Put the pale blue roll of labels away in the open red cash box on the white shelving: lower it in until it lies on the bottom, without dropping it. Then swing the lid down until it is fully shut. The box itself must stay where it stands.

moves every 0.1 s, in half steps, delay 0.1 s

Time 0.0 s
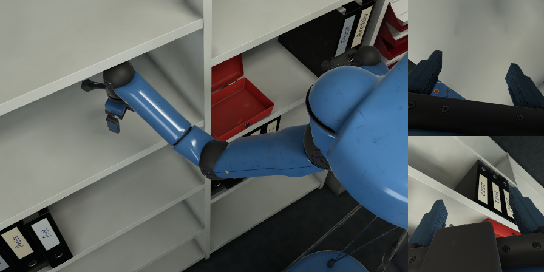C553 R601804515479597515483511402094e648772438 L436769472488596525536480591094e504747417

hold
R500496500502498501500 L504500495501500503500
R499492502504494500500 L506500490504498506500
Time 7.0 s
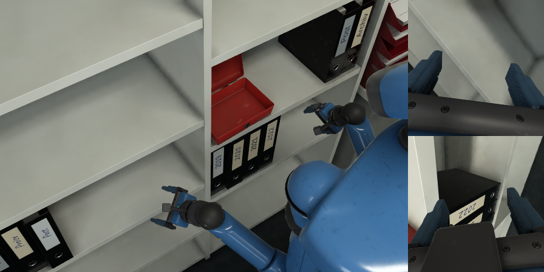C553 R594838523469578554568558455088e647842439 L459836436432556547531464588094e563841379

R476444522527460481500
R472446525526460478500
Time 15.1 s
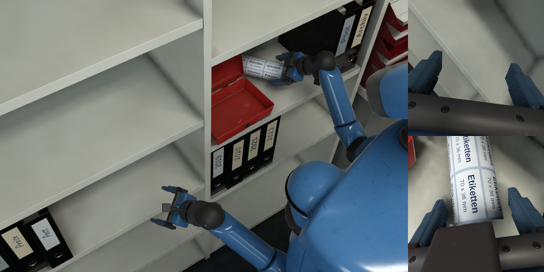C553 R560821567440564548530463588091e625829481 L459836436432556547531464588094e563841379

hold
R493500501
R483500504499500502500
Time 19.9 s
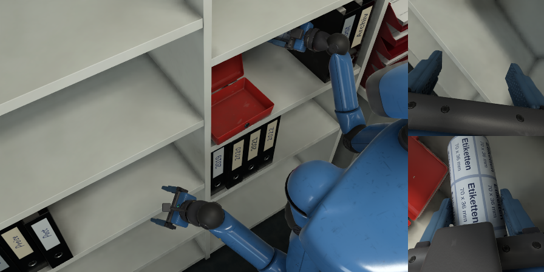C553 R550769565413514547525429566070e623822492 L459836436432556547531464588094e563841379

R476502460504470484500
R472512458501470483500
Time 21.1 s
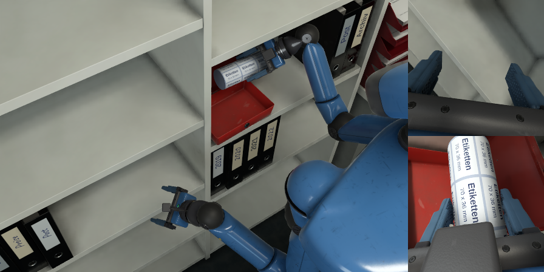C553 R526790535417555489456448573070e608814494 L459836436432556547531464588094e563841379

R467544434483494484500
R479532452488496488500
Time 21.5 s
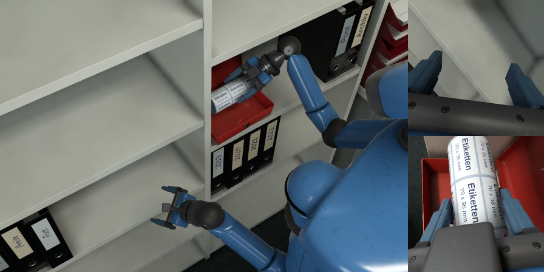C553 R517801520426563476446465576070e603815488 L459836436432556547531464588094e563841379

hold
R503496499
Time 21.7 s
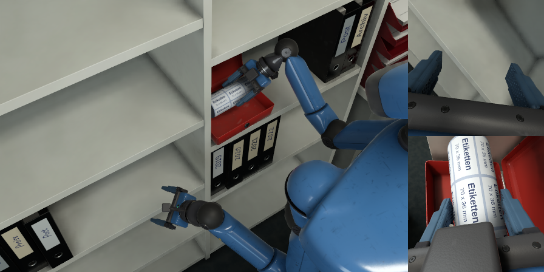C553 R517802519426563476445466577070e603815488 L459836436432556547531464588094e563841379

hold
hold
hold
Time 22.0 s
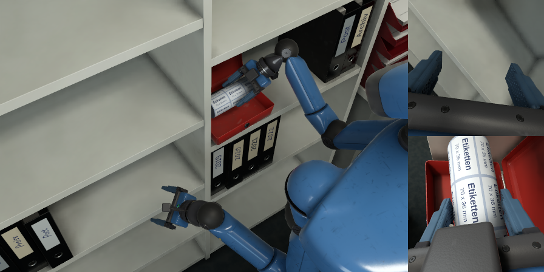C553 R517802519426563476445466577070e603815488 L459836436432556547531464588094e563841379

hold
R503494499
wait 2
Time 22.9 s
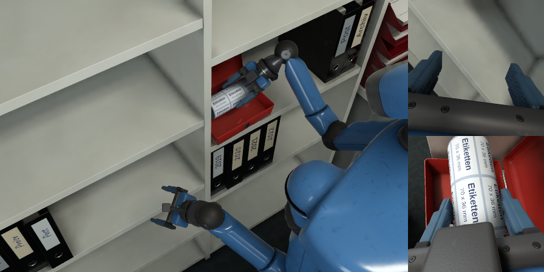C553 R517806519426563476445466577070e604817487 L459836436432556547531464588094e563841379

R503544499
R502542501
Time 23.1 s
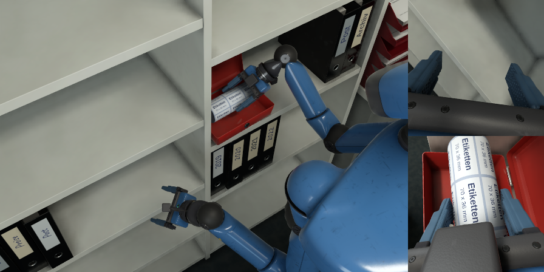C553 R517810519426563476446466577070e605818486 L459836436432556547531464588094e563841379

R503538499
R501530498
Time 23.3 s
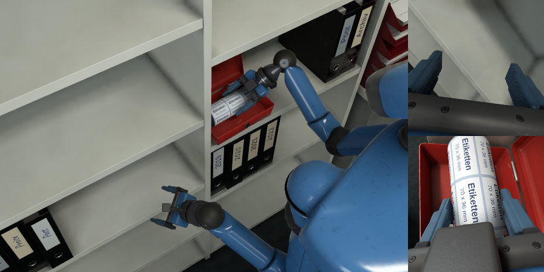C553 R517816520426563476446466577070e607821484 L459836436432556547531464588094e563841379

R501522498
R502512501
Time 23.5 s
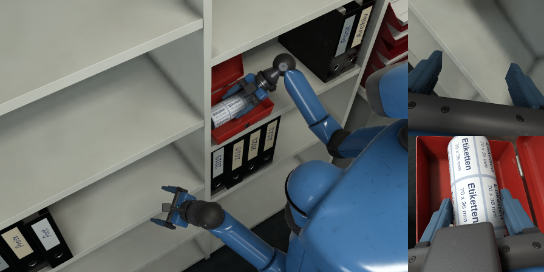C553 R517818519426563476446466577070e607821483 L459836436432556547531464588094e563841379

R503506499
R503504499
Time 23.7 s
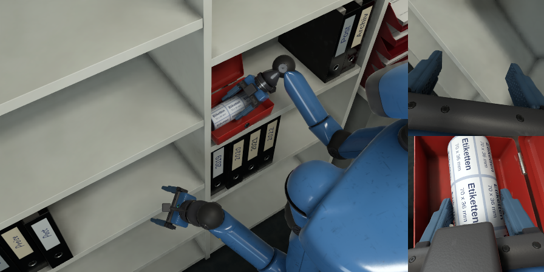C553 R517820520426563476446466577070e608822482 L459836436432556547531464588094e563841379

hold
R500500500498500499514
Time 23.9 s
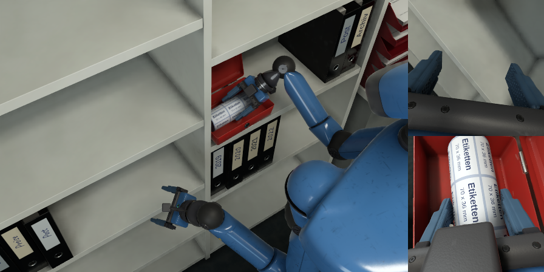C553 R517820519426563476445466576070e608822482 L459836436432556547531464588094e563841379

hold
hold
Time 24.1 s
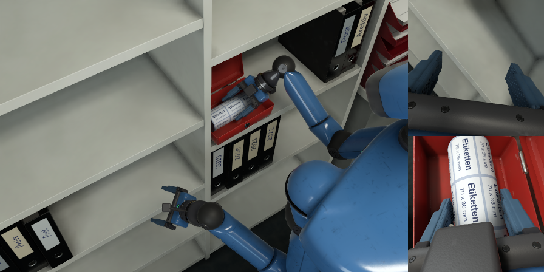C553 R517820520426563475445466577070e608822482 L459836436432556547531464588094e563841379

R501500498
hold
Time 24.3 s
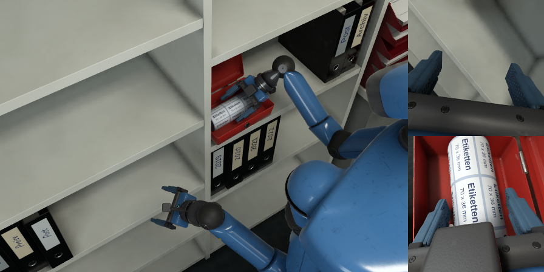C553 R517820520426563475445466577084e608822482 L459836436432556547531464588094e563841379

hold
hold
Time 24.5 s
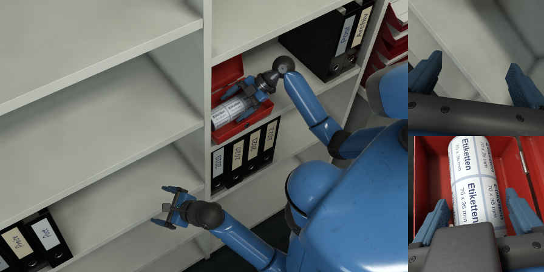C553 R517820519426563475445466577084e608822482 L459836436432556547531464588094e563841379

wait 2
R500500500
hold
R500500500
hold
R500500500
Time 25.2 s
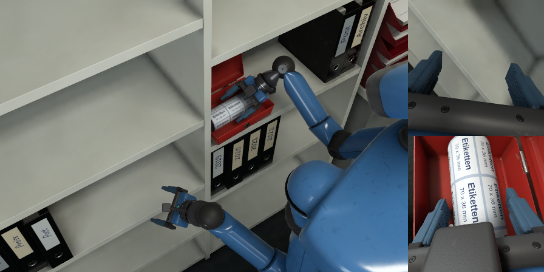C553 R517821519426563475445466577084e608822482 L459836436432556547531464588094e563841379

hold
R502498501
R505490498
R509476495
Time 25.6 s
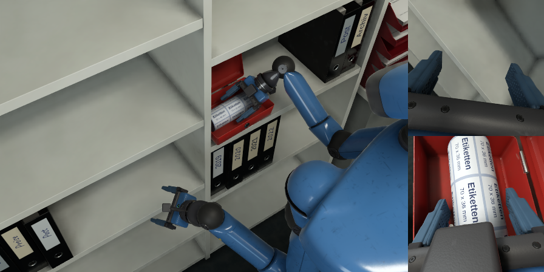C553 R517820519426563475445466577084e608822482 L459836436432556547531464588094e563841379

R515456491
R516438492502500501460
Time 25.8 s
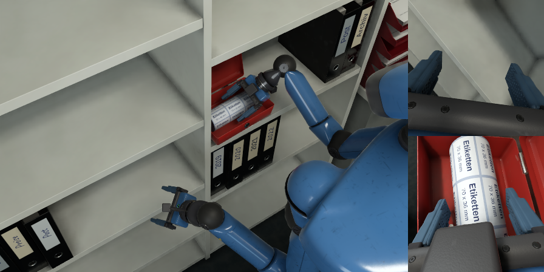C553 R518818519426563475445466577084e608822483 L459836436432556547531464588094e563841379

R505432504509508499460
R487434521514516497460
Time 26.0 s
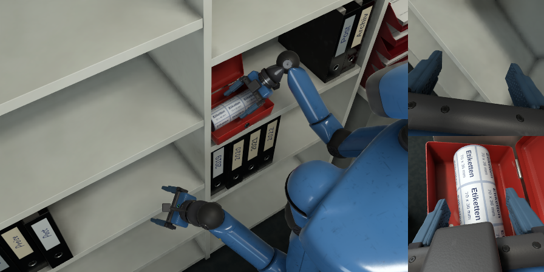C553 R520810518426563477446465577084e606820484 L459836436432556547531464588094e563841379

R472448532520520498500
R465464537527522498500
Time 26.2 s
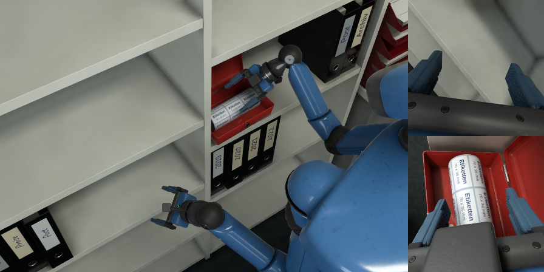C553 R519804520426565484450462578084e604818485 L459836436432556547531464588094e563841379

R471476533530522500466
R478482528532520502500
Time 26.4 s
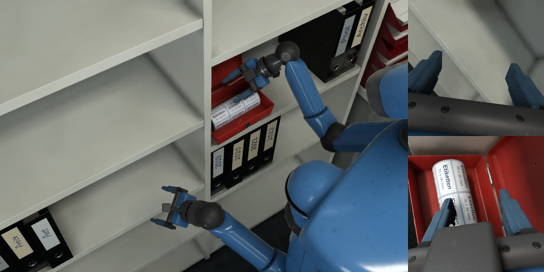C553 R514800525425567500457453577052e599815485 L459836436432556547531464588094e563841379

R485486522533520503500
R488486519533520503500
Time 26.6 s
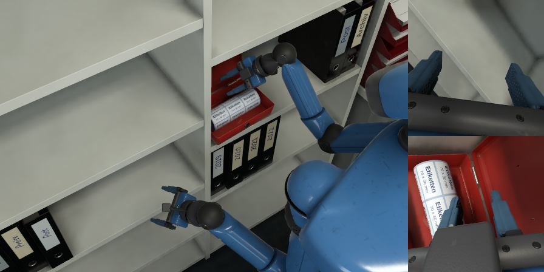C553 R512798528425565513463443574039e598816482 L459836436432556547531464588094e563841379

R491484518532518502500
R491480516532518500500
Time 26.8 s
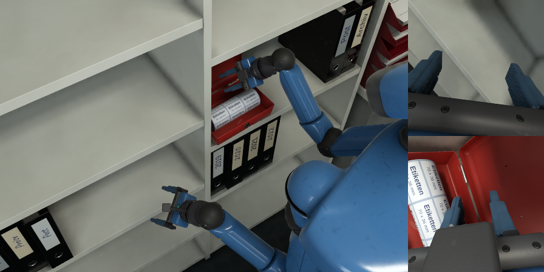C553 R511796530426562527469434569040e597817479 L459836436432556547531464588094e563841379

R491474518534518501500
R489470517534518501500
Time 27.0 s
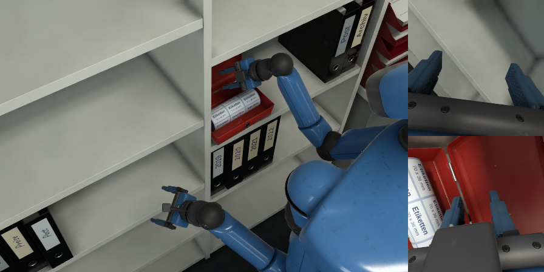C553 R510794532429558539474426562040e596818476 L459836436432556547531464588094e563841379

R488464519532518500500
R487458521532518500500
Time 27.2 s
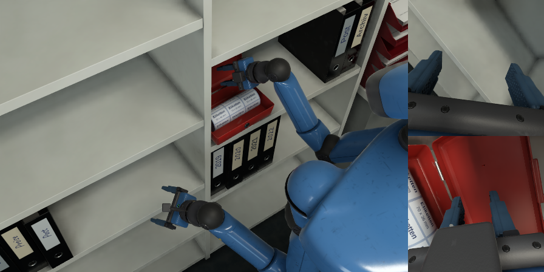C553 R509790534431552551478418553040e594818474 L459836436432556547531464588094e563841379

R490452520535516499500
R491450516535516499500
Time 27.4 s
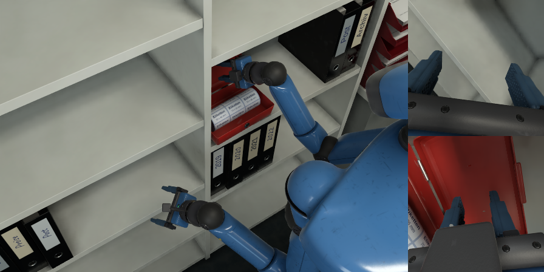C553 R507786537435545561481412544040e592817472 L459836436432556547531464588094e563841379

R494452515532514500500
R495454511528512501500
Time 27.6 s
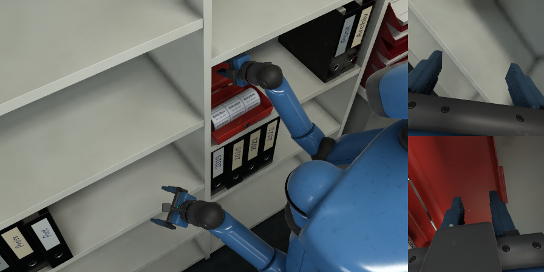C553 R506780538439537570483407533040e590816470 L459836436432556547531464588094e563841379

R498466506521510502500
R500480504513506501500
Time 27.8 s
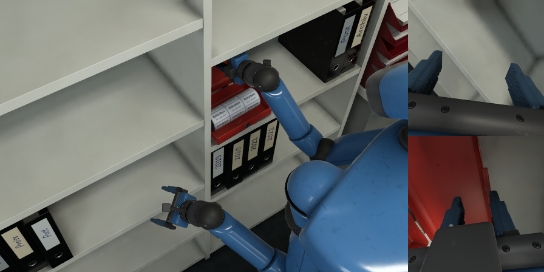C553 R506775539442529576484404525040e589816469 L459836436432556547531464588094e563841379

R499492502
R500496500502502501500
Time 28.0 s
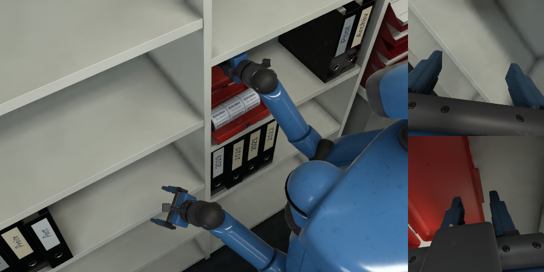C553 R506774540443527578484404521040e589815469 L459836436432556547531464588094e563841379

hold
R500500500
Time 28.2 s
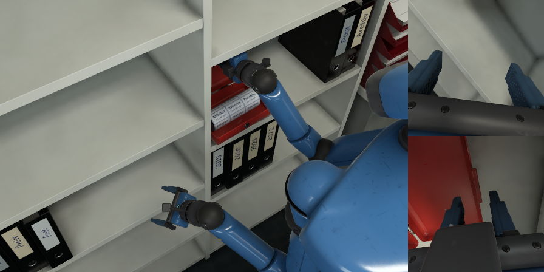C553 R506774540444526579485403521040e589815469 L459836436432556547531464588094e563841379

R499500502
R494502508
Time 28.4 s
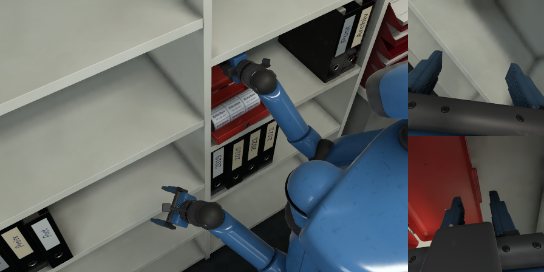C553 R506774540444526579485403521040e589815469 L459836436432556547531464588094e563841379

R489506517500500500496
R482510527
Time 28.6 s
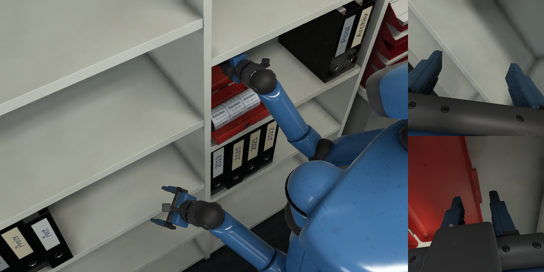C553 R505774541444526579485403521040e588815470 L459836436432556547531464588094e563841379

R475512533
R475512533
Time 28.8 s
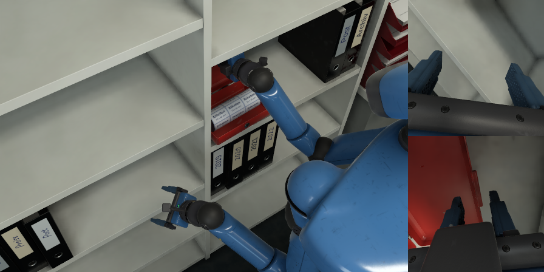C553 R502775545444526579485403521039e588813471 L459836436432556547531464588094e563841379

R480508528500500500496
R487506521
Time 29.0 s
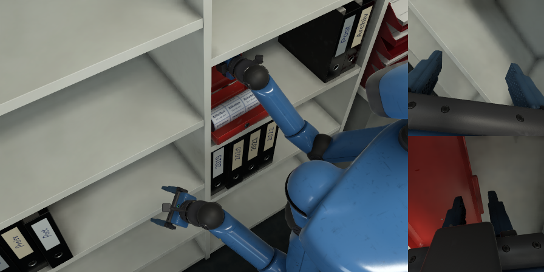C553 R500777548444526579485403521031e587812473 L459836436432556547531464588094e563841379

R492502514
R495502507
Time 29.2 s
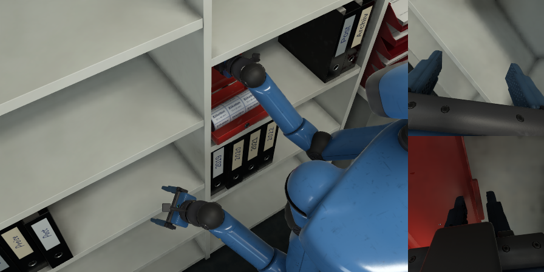C553 R498777550444526579485403521031e586811474 L459836436432556547531464588094e563841379

hold
hold
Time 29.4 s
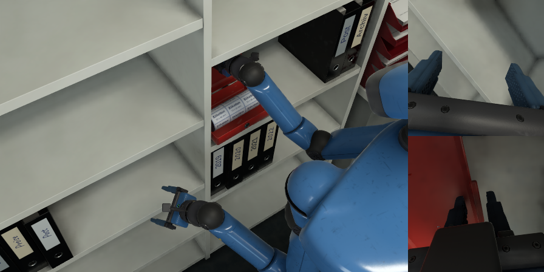C553 R498777551444526579485403521031e586811474 L459836436432556547531464588094e563841379

R501498498500500500496
hold
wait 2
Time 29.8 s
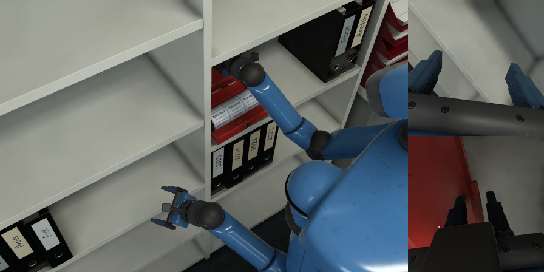C553 R498777551444526579485403521031e586811474 L459836436432556547531464588094e563841379

hold
R500500500500500500496
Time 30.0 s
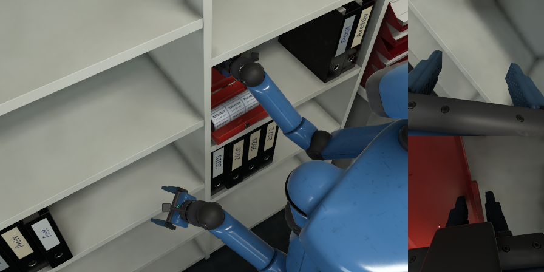C553 R498777551444526579485403521027e586811474 L459836436432556547531464588094e563841379

hold
R500500500500500500496
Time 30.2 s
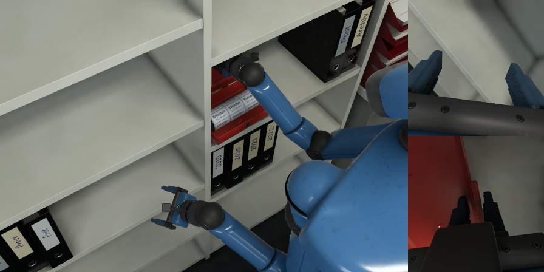C553 R498777551444526579485403521023e586811474 L459836436432556547531464588094e563841379

hold
R502500501500500500496
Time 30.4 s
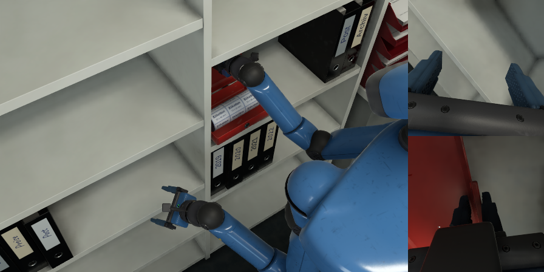C553 R498777551444526579485403521019e586811474 L459836436432556547531464588094e563841379

hold
R500500500500500500496
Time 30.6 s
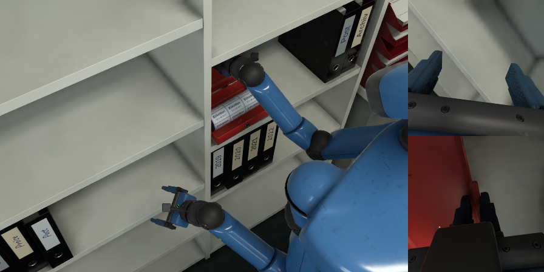C553 R498777551444526579485403521016e586811474 L459836436432556547531464588094e563841379

hold
R501502498500500500497
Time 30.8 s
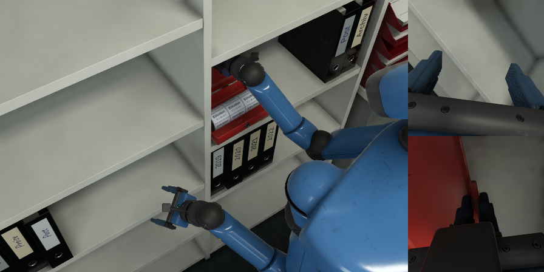C553 R498777551444526579485403521012e586811474 L459836436432556547531464588094e563841379

hold
R500502500498500499497
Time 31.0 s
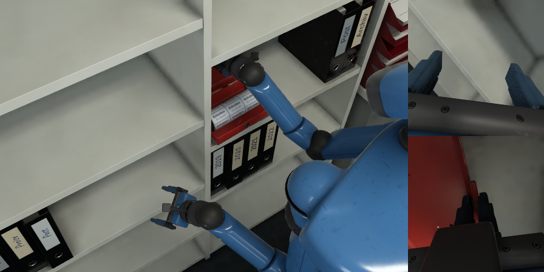C553 R498777551444526579485403521012e586811474 L459836436432556547531464588094e563841379

hold
R501502498
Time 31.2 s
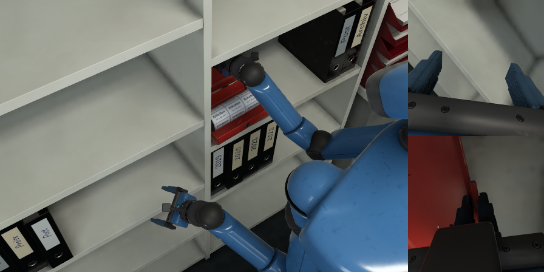C553 R498777551444526579485403521012e586810474 L459836436432556547531464588094e563841379

hold
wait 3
R505502493500500500500
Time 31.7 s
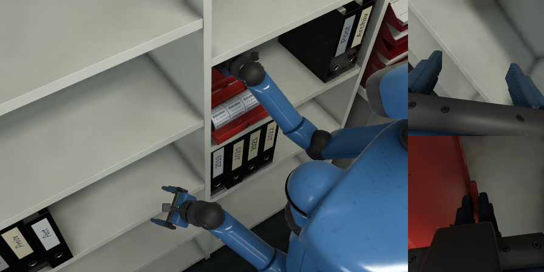C553 R498777551444526579485403521012e586810474 L459836436432556547531464588094e563841379

R510500487502500501500
R517498475501500503500
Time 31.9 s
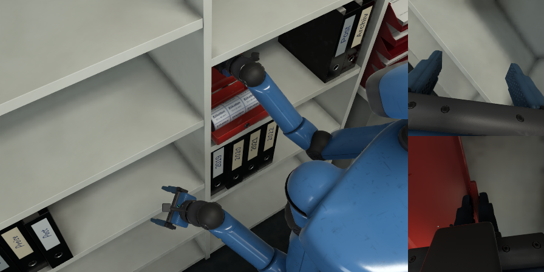C553 R499777550444525579485403521012e586811474 L459836436432556547531464588094e563841379

R526498463501500503500
R531500457504500502497
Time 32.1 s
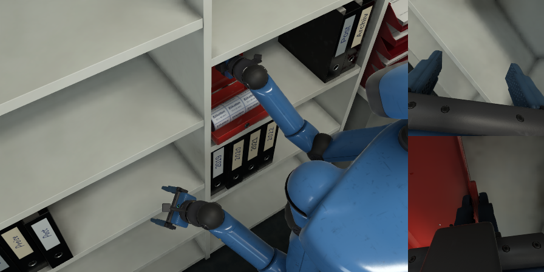C553 R502775546443523579487403519011e588814471 L459836436432556547531464588094e563841379

R532506455504500502500
R532512455501500503500
